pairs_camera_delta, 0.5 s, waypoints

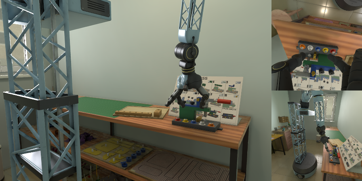R 287 71 965, 21 89 40, -86 -2 50, 70, tips 0 -48 175, 30 122 159, 0 46 177, -30 125 157. Base. Camera 332, -1 -99 -12

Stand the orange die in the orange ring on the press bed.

done
